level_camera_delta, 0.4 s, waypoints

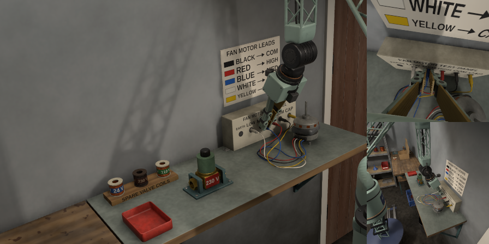R 259 615 1451, -26 87 41, 84 0 55, 11. Base. Camera 697, -4 37 93, 100 10 0

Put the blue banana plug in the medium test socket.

R500500500501501500529 B500501500
